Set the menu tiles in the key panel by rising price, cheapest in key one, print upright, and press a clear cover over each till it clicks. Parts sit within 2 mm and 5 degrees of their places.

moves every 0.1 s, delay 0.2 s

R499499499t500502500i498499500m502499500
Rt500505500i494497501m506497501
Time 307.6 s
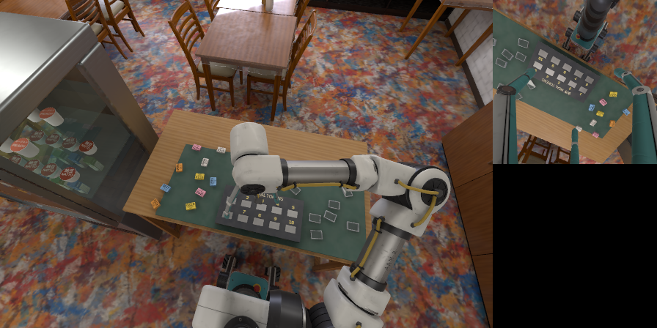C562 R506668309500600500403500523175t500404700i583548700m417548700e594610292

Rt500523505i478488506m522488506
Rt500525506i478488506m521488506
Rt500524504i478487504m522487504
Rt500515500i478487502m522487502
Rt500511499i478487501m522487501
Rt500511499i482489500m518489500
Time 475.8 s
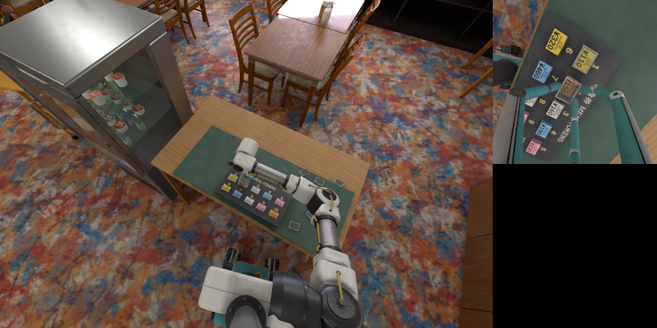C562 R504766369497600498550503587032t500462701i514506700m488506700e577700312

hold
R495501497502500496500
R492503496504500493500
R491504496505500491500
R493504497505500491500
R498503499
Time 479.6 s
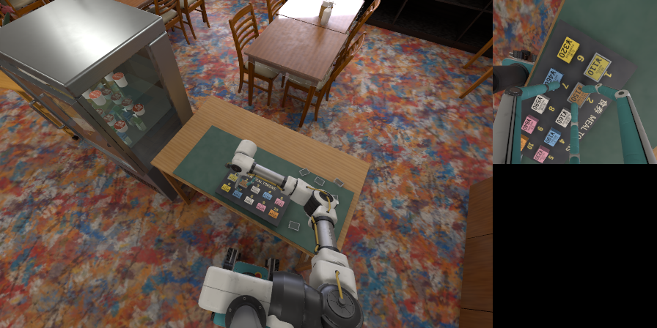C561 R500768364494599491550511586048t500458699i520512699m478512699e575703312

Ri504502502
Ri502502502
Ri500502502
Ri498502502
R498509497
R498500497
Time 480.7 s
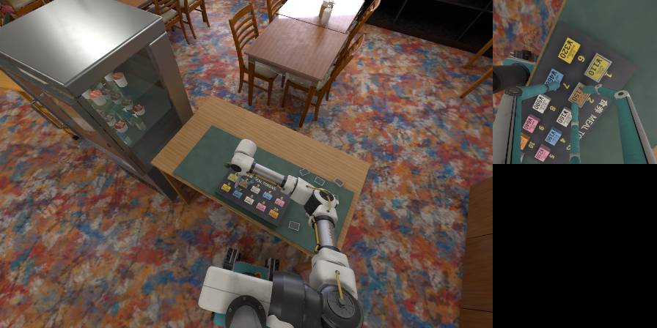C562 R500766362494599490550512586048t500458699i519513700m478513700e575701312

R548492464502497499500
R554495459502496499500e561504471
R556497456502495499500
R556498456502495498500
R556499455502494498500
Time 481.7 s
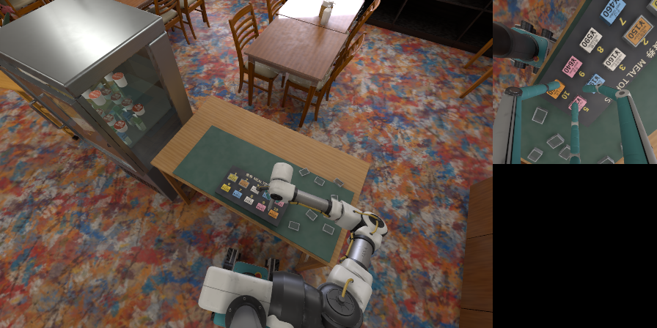C562 R541762332497600497539504592049t500458699i521512700m478513700e619702285

R552504459502495498500e545481442
R545510463502496498500e538483445
R537516469501497499500
R527519477501498499500
R517519486
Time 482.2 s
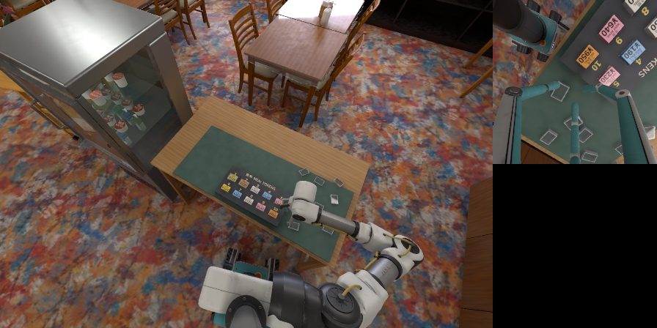C561 R561765317499600500533500594049t500458699i521512700m478513700e635696264

R508516493
R503512497
hold
R499503499
hold
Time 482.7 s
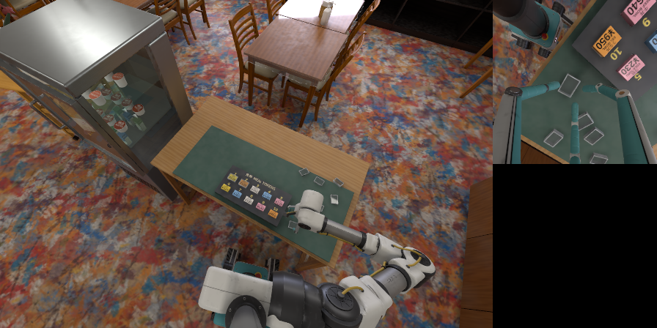C561 R566771314500600500533500595049t500458699i521512700m478513700e637696257

hold
hold
R498505499
R497511498499500500500
R497515498
R498515499
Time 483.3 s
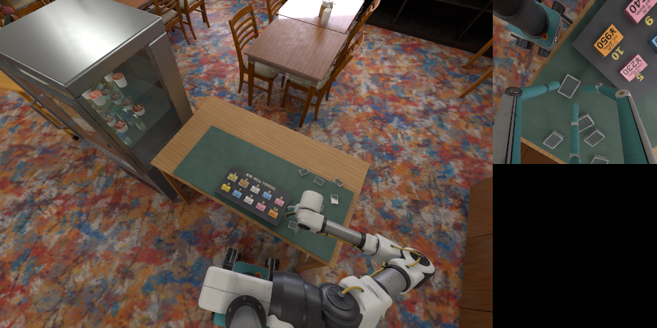C561 R566773314500600500533500595049t500458699i521512700m478513700e637697257

R498512499
R498508499
R499504499
hold
hold
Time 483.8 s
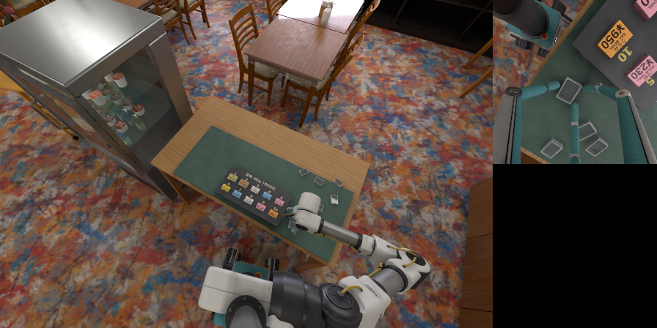C561 R565778313500600499533501595049t500458699i521512700m478513700e636699257

hold
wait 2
Rt500509500i494496500m506496500
hold
Rt500509500i494496500m506496500
Rt500509500i493496500m507496500
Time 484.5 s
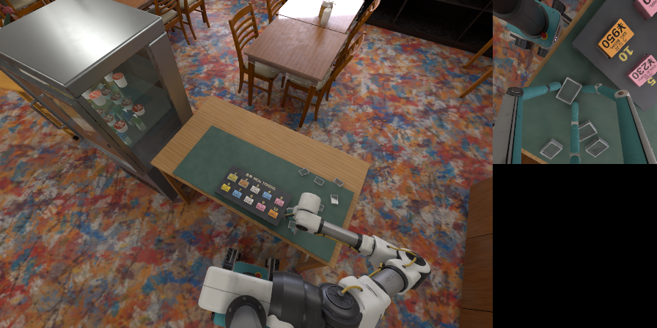C561 R566778313500600499533501595040t500463700i519511700m482511700e636699257

hold
Ri493495499m507495499
Ri491492498m508492498
Ri491490496m509490496
Ri491489496m509489496
hold
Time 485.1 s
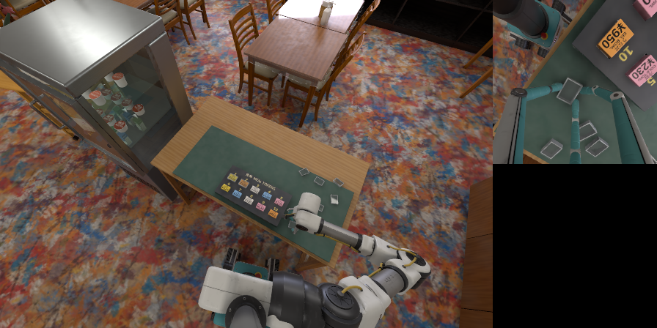C561 R566778313500600499533501595033t500464701i514509701m486509701e636699257

hold
R498492499
R498483499
R497469501
R495460502
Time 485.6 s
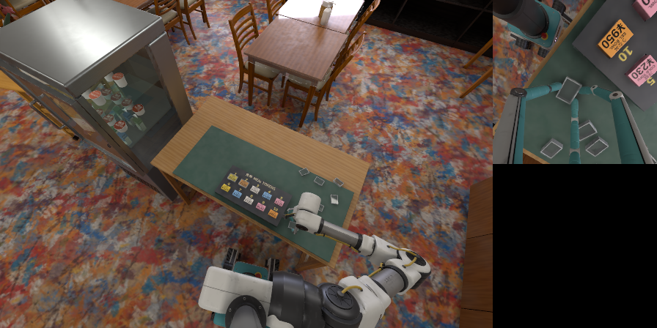C561 R565776313500600499533501595033t500462701i513507701m486507701e636699257

R493463504
R492472505
R493484504
hold
hold
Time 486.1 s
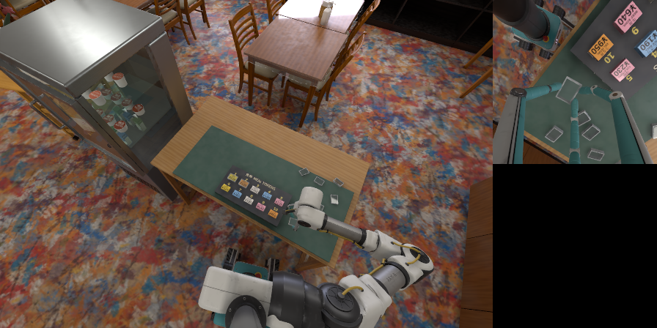C561 R564765315500600500533500595033t500462701i513507701m487507701e637695260

hold
hold
R495496503
R490493508
R480493519500502500500e488503524
R470495529500503500500e479507536
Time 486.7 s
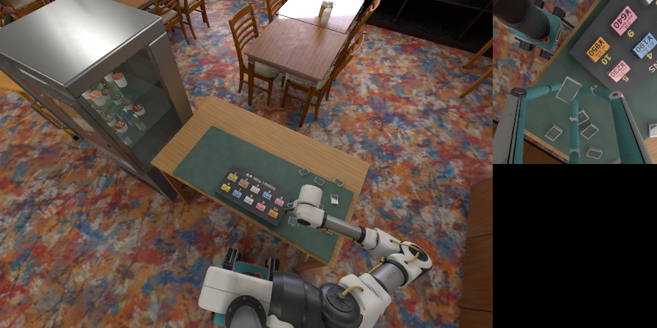C561 R562763316500600499533501595033t500462701i513507701m487507701e636696263

R462498537500504500500
R457499541500505501500
R455499542500506501500
R455498543500506501500
R454498543500506501500
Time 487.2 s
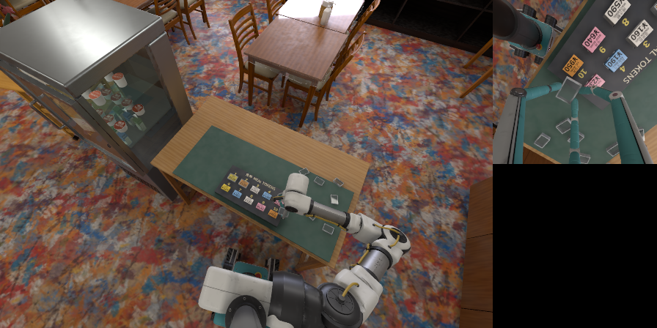C562 R548762330499600499538502592032t500462701i513507701m487507701e624700280

R454499543500506501500
R454499543500506502500
R454500543500507502500
R458501540500506502500e459499531
R462502536501505501500e463497527
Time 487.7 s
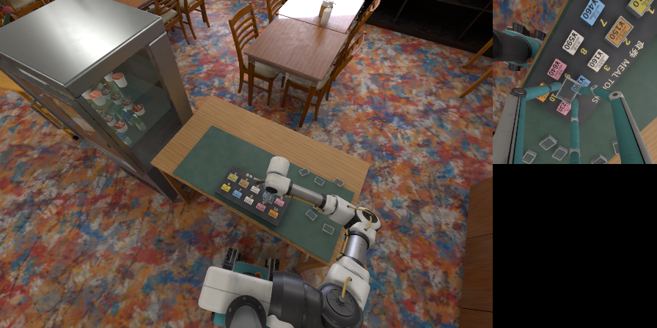C562 R531762347497600498546503589032t500462701i513507701m487507701e606703296

R470504529
R476507521
R485508512
R492508506
hold
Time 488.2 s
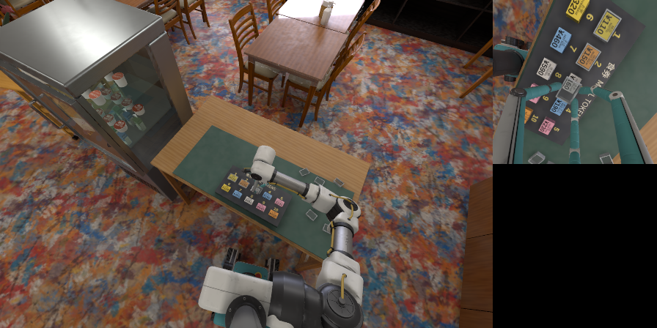C562 R519764359496600498550504587032t500462701i513507701m487507701e594702304

R499503500
hold
hold
hold
R496501498501501495500
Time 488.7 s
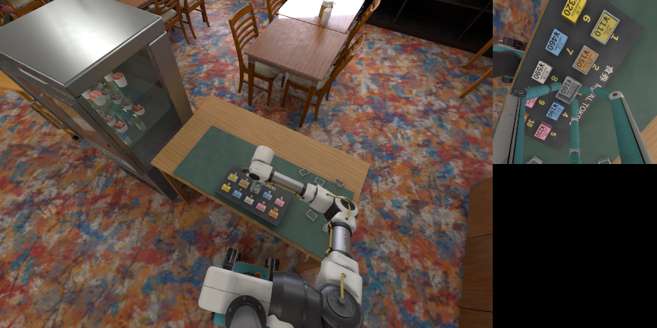C562 R519766359496600499550503587032t500462701i513507701m487507701e593703304

R493503496503501490500
R491504496503501489500
R493504497504500490500
R498503499
R502502500501500497500
R504503501499500502500
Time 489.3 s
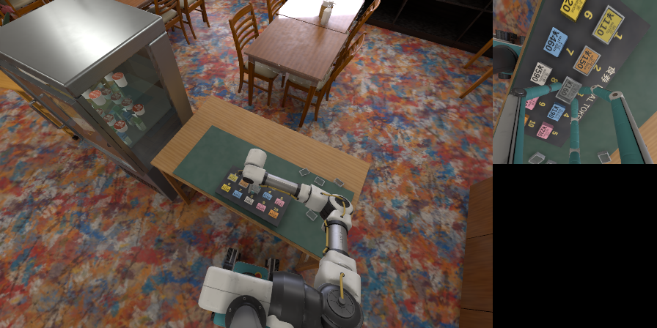C562 R518768359506600501550496586032t500462701i513507701m487507701e589703306

R504504501497500507500
R503506501496500509500
R501507500495500510500
R500505500
R499503500498501504500
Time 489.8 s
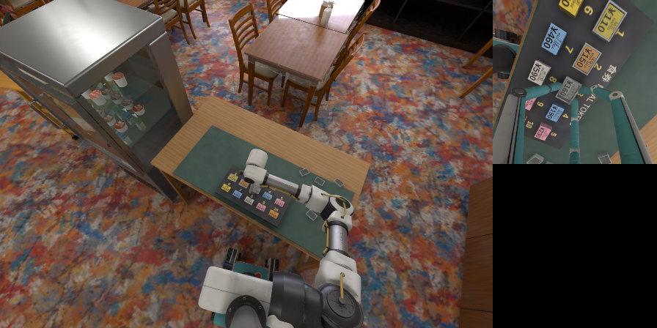C562 R519770359501600499550500586032t500462701i513507701m487507700e591704305

hold
R499500499500500501500
hold
hold
hold
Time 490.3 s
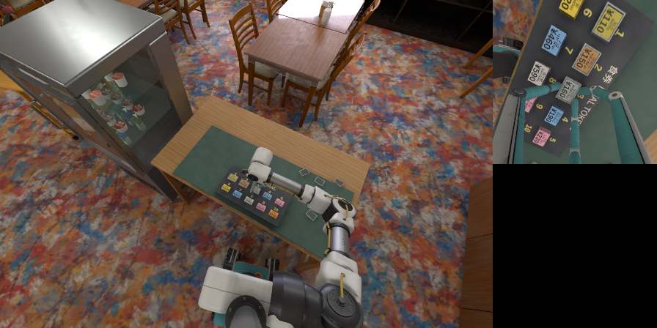C562 R519771359496600497551505586031t500462701i511506700m488507700e592705304

Rt500490500i506503500m494503500
Ri505503499m495503499
Rt500489500
Rt500497500i507504500m494504500
Rt500503499i505503500m495503500
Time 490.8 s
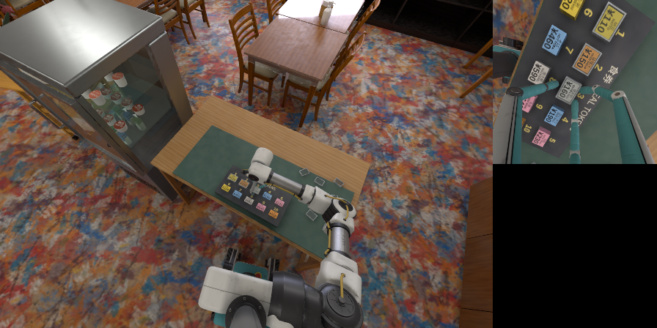C562 R519771359496600497550505586043t500453701i516509699m484509699e592705304

Rt500506499m497502500
hold
hold
hold
R499490500499500500500t500501499
R499483499498500500500
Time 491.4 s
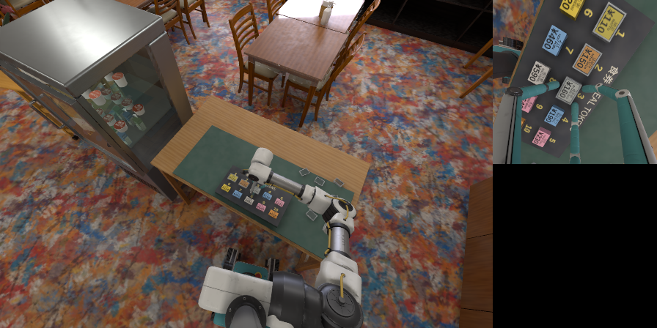C562 R519771359496600497550505586049t500457700i521512699m479512699e592705304

R496482496496500501500
R493487491495499501500
R490494485495499502500
R489500483496499501500
R491507485497500501500
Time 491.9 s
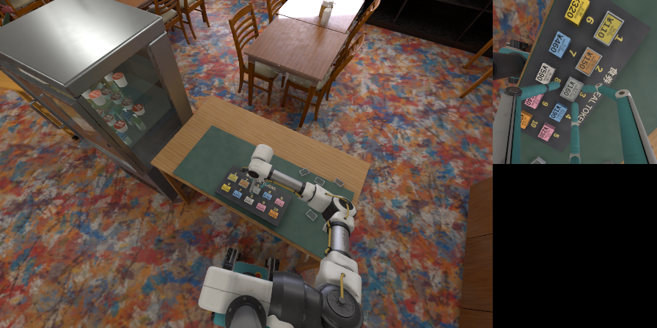C562 R517766357495600492550509586048t500458699i521512699m479512699e592703305

R494512491
R497515496
R498515498
R499516498i501502502
Ri500502502m501500501
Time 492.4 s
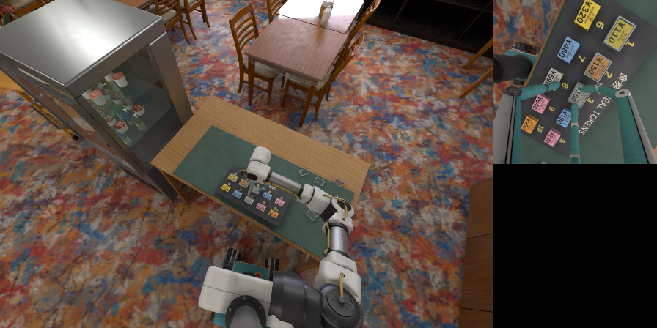C561 R515768354494599491550511586048t500458699i520511698m478512698e591705305

Ri499503502
Ri498504502
hold
Ri497505502
R499509496e503500499
R499500496
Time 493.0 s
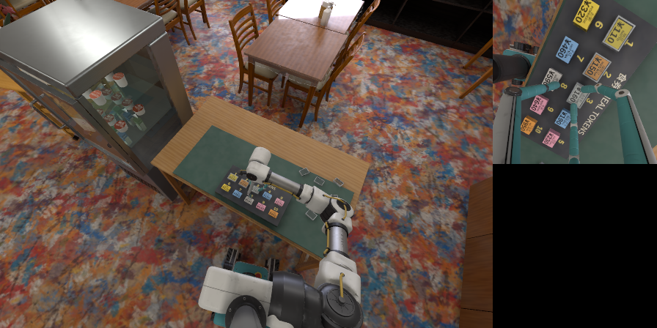C561 R515769356494599492550510586047t500458699i519510698m477511697e590706306

R500492497
R502485498i503501501
R511481496i505500501
R526481490500501500500i504498500
R542487483501502499500
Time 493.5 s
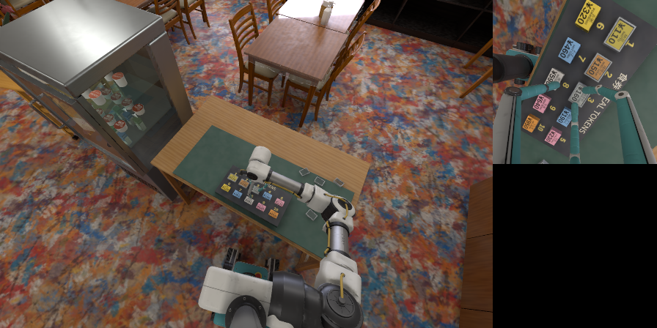C562 R516765353494599490550512586048t500458699i521513700m479512699e592703305

R555492479501504498500i499500500
R561495477502506498500i499500500
R563497476502507498500
R564498475502508498500e552492458
R564499475502507497500
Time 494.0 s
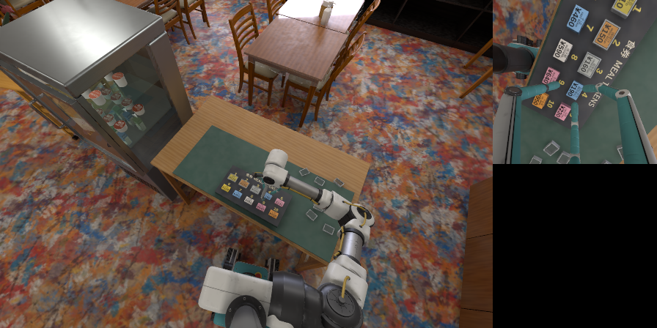C562 R534762347495600492554509584048t500458699i522512700m479512699e606702297

R564499475502507497500
R564499475502507497500
R564499475502507498500
R564499475502508498500
R563501475502507498500
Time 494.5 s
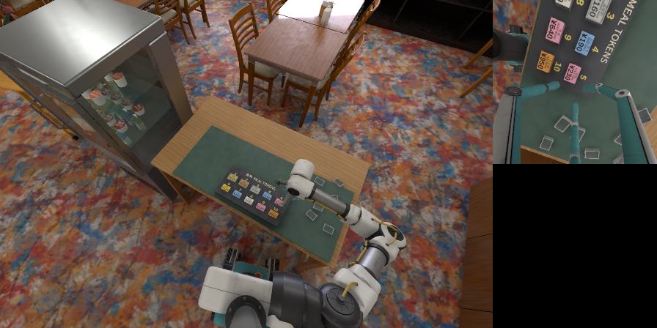C562 R560762338497600496562505578048t500458699i522512700m479512699e625699279

R560504477502507498500
R554509479502506498500e526480452
R544515483e520483460
R532518487501503499500
R520519492
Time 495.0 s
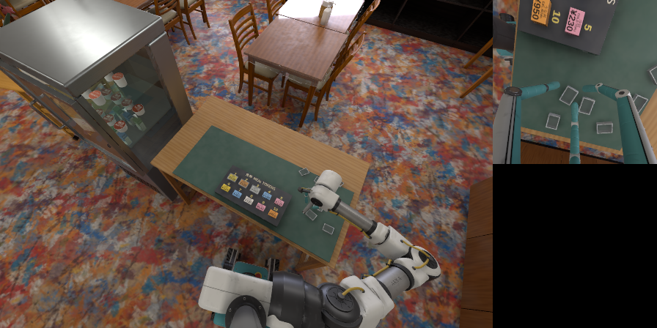C561 R586765329499600499570501571048t500458699i522512700m479512699e640691255

R510516496
R503512497
R500507498
R499503499
hold
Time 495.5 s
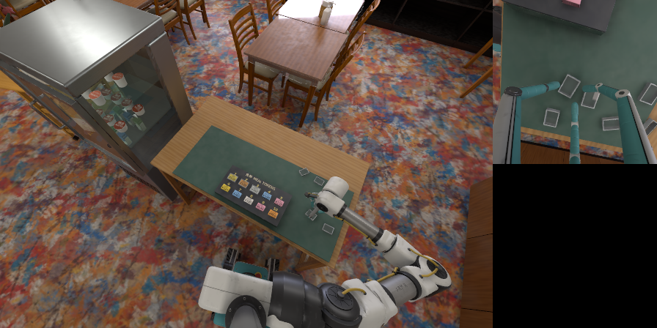C561 R591771327499600500571501570048t500458699i522512700m479512699e641691251

hold
hold
R498505499
R497510498500500499500
R497515498
R498515499
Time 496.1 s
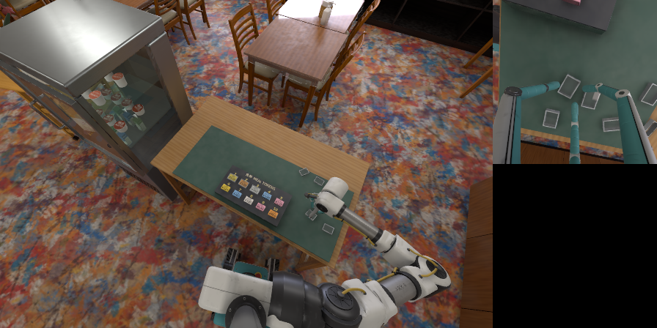C561 R591772327500600500571500570048t500458699i522512700m479512699e641691251

R499512500
R499508499
R499504499
hold
hold
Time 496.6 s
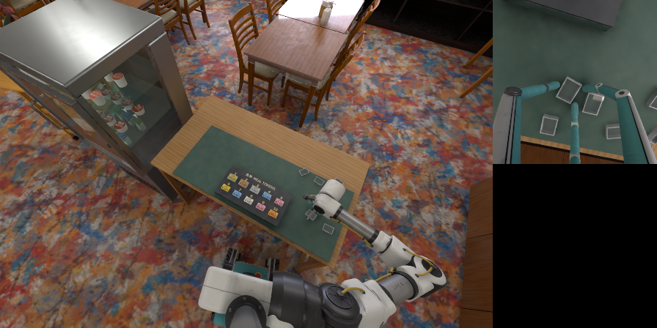C561 R591778326500600500571500570048t500458699i522512700m479512699e640694251

hold
Rt500508500i493497500m506497501
hold
Rt500508500i493496500m506497500
Rt500508500i493495499m507495499
Ri494494499m507495499
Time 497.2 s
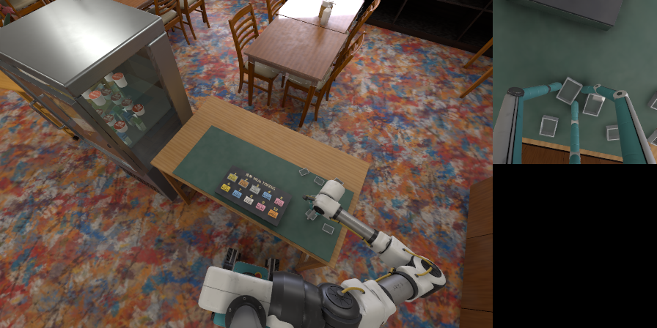C561 R591778326500600500571500570038t500463699i516510700m483510700e640694251

Rt500507500i493493499m507494499
Ri493492498m508493498
Ri492490497m509491497
Ri491489496m509490496
hold
hold
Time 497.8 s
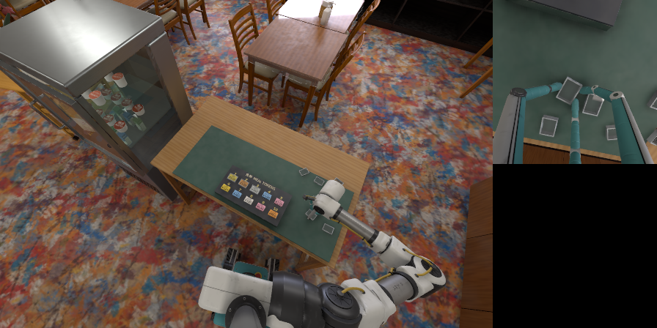C561 R591778327500600500571500570033t500463701i514508701m487508701e640694251

R499492499
R498483499
R497469500
R495460501
R492462502
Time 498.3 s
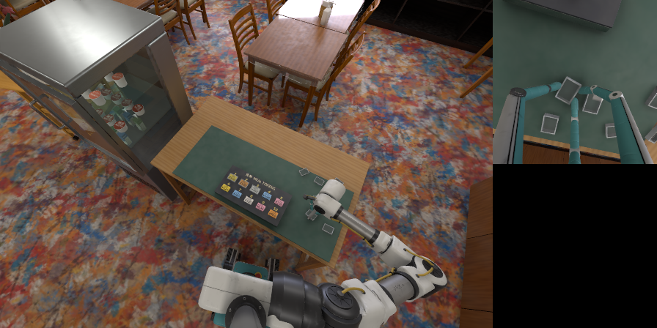C561 R591775326500600500571500570032t500462701i513507700m488506700e640693251

R490472502
R491483502
hold
hold
hold
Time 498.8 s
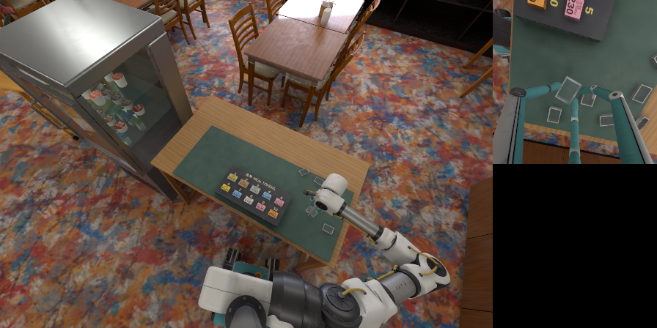C561 R588764327500600500571500570032t500462701i513507700m488506700e641690253

hold
R494496502
R488493504500499500500
R474493510500498500500
R460495516500495500500
R445498523500492500500e476517544
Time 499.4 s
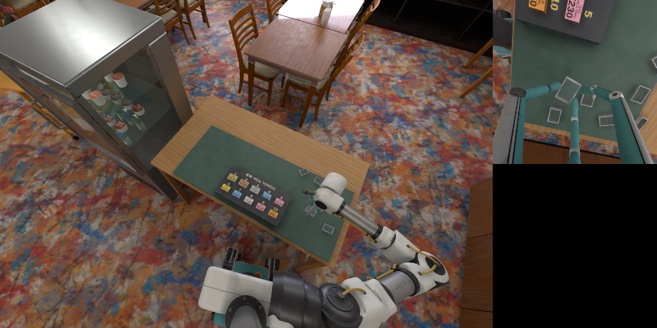C561 R586762328500600500571500571032t500462701i513507700m488506700e640691256

R434499528501490500500
R427498531501488501500
R424499530501487501500
R428499529501488501500
R433500526501489500500
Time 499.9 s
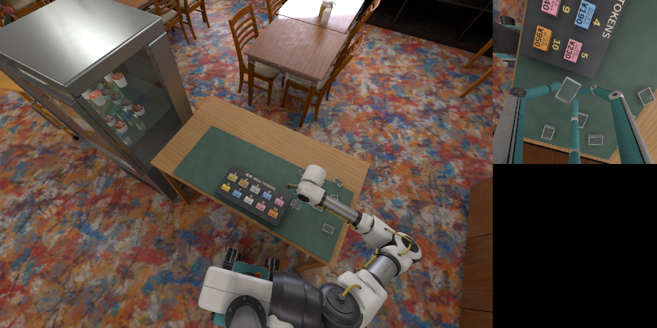C562 R563762338500600500562500579032t500462701i513507700m488506700e626699277

R442500523501491500500
R451502519501492500500e466504531
R461505515e473502523
R471507512501497501500
R481508507
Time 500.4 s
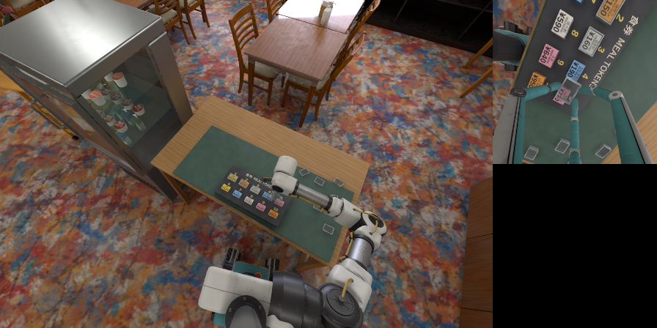C562 R540763348499600500550500586032t500462701i513506700m488506700e610702293

R490508503
hold
R498503499
hold
hold
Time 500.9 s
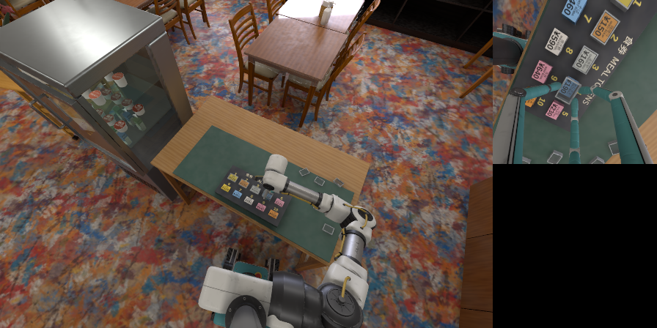C562 R534766351499600501549500587032t500462701i513506700m488506700e607704295

hold
R497501499503500496500
R494503498505500492500
R493504497506500490500
R494504498505500491500
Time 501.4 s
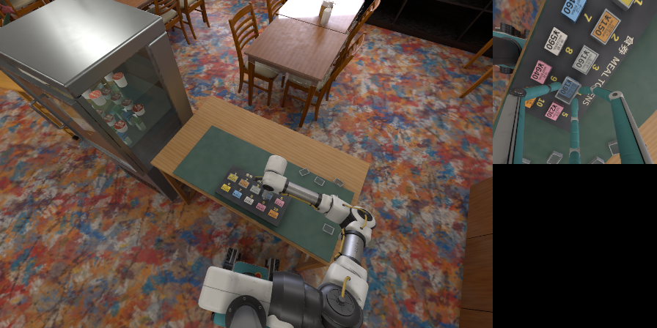C562 R533767351502600503549496587032t500462701i513506700m488506700e606704295

R498503499503500494500
R502502500501500497500
R504502501499500502500
R504503501497500507500
R503506501495500509500
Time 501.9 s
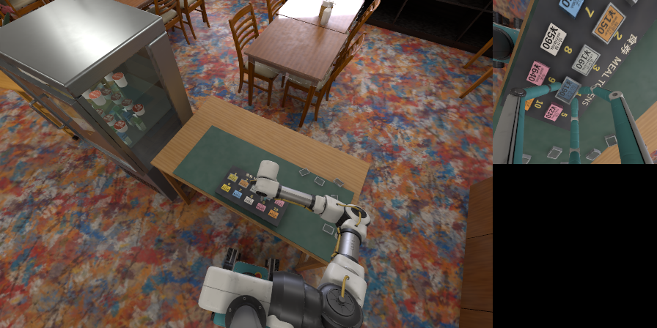C562 R534768351509599507548490587030t500461701i511506700m489506699e604705297

R502507501495500510500
R500506500496500507500
hold
R499501499
hold
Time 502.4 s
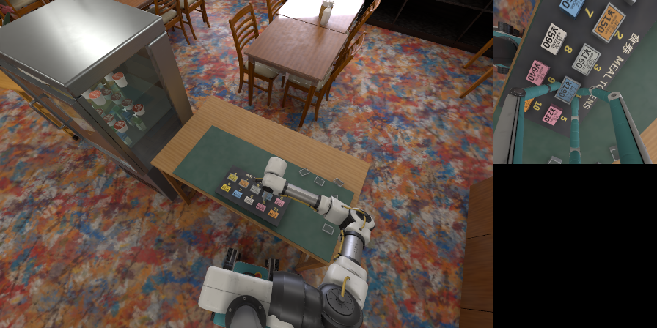C562 R534771351498600501549500587028t500461701i509505699m491505699e607706294

hold
Rt500492500i505503499m495503499
Rt500490500
Rt500489500i504503499m495503499
Rt500498500i507504500m493504500
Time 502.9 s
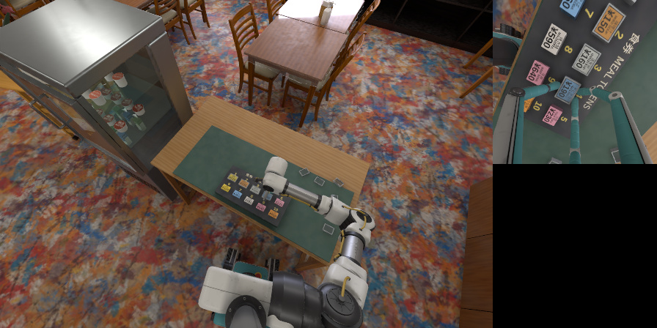C562 R534771351498600501549500587033t500457701i511506698m489507698e607706293

Rt500505499i508505501m492504501
Rt500507499
Rm498501501
Ri500500501
hold
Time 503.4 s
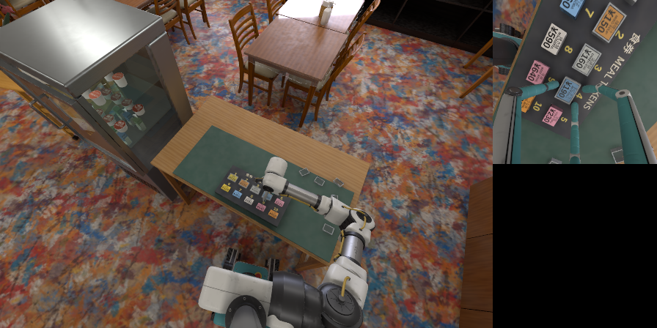C562 R534771351498600501549500587048t500457700i521512700m479512699e607706293

hold
Rt500501499
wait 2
R499491500499500501500
R499483500497501501500
R497482497494501502500
R493487491492501502500
R490494485492500502500
R489500482493500502500
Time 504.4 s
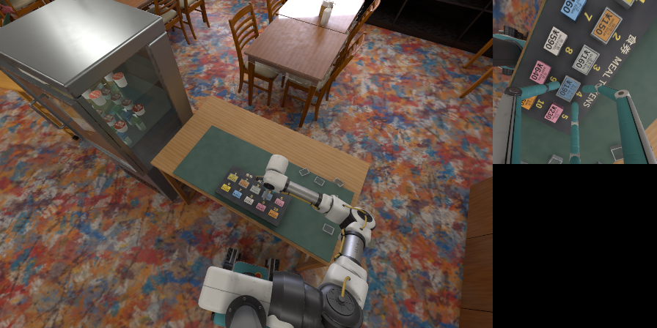C562 R534768351497600498549503587047t500458699i521512700m479512699e607705294

R491506485
R494511490
R497514496
R498516498i501500500
R499516497m500502501
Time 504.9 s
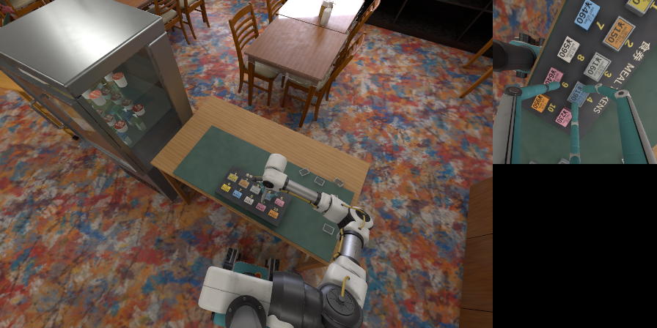C562 R530768345494599490549511586047t500458699i520512699m479512699e605706295

Ri503503501m502503502
Rm505503502
Ri500504502m508504502
Ri497503502m509505502
Ri494503502
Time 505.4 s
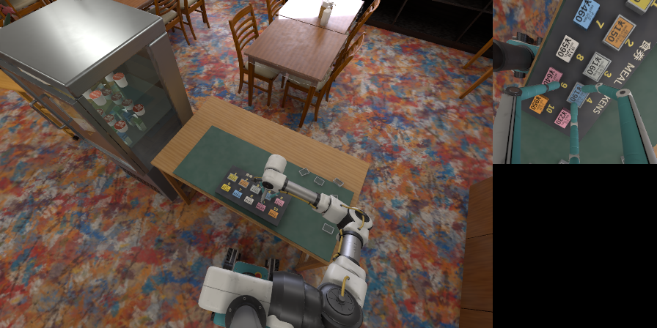C561 R531769347495599492549510586047t500458699i521511697m479510697e605706296

R497509497
R497501497
R498493498
R500486500e505491503
R509481507499498501500i503499500m491497500
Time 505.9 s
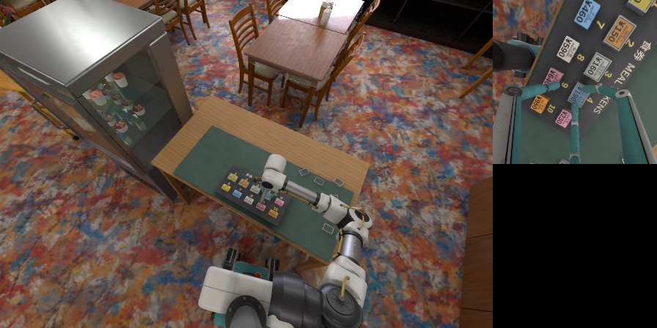C561 R530768346495599491549510586046t500458699i520513699m481513699e605706296

R521481516501495500500m490497500
R535486527502489500500i504499500m494498500
R545492535503481500500
R551494540504475501500m501500500
R554497542504472501500
